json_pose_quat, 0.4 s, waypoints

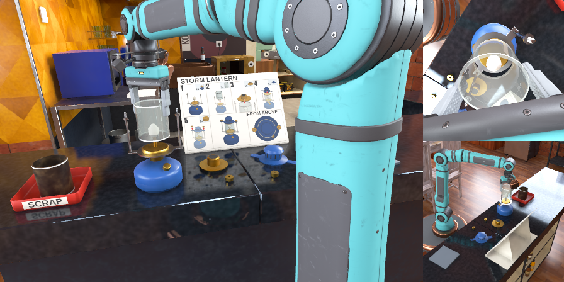R 652 34 1028, 0 0 -100, 83 55 0, 89. Camera -83 282 1224, 80 -48 -36, -53 -85 -3
{"arm": {"position": [0.652, 0.034, 1.028], "rotation": [0.000, 0.472, 0.882, -0.002], "gripper": 0.089}}

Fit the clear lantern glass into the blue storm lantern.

{"arm": {"position": [0.652, 0.034, 0.992], "rotation": [0.001, 0.469, 0.883, 0.000], "gripper": 0.083}}
